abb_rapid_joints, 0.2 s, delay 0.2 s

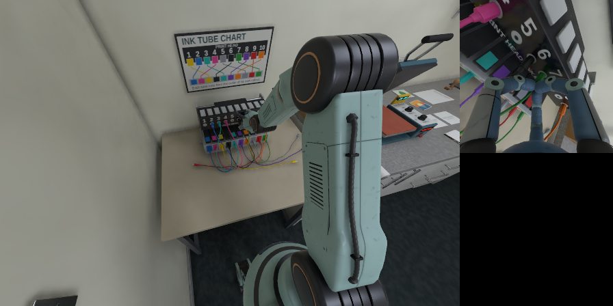R joints 5 30 113 -5 -20 64, 644 -55 1016, 79 -5 -61, 25 -89 39, 1, tips 0 -10 133, 4 3 131, -9 6 133. Torso joints 310. Base. Head -14 52. Camera 40 191 1556, 60 -15 -78, -25 -97 0
MoveAbsJ [5.3,30.1,112.9,-4.7,-20.3,64.2], vmax, fine, tool0;
g_MoveTo 0.7;
Set_thumb [0.0,-9.7,132.8];
Set_index [4.3,2.6,130.5];
Set_middle [-8.6,5.7,133.1];
Set_torso [310.1];
Set_base [0.0,0.0,0.0];
Set_head [-14.4,51.5];

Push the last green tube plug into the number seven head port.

MoveAbsJ [5.3,30.5,112.3,-4.7,-20.2,64.3], vmax, fine, tool0;
g_MoveTo 0.0;
Set_thumb [0.0,1.9,124.5];
Set_index [-7.0,-3.9,121.4];
Set_middle [6.1,-3.6,120.7];
Set_base [0.2,0.0,0.0];
